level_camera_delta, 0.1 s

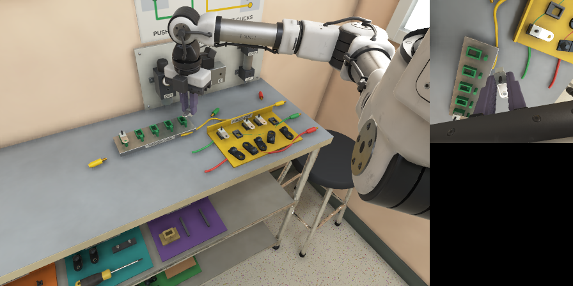R -57 450 602, 1 100 0, 89 -1 -46, 17. Base. Camera 561, 2 69 72, 100 -3 0

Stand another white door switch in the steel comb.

R458503494500457501483 B500500500
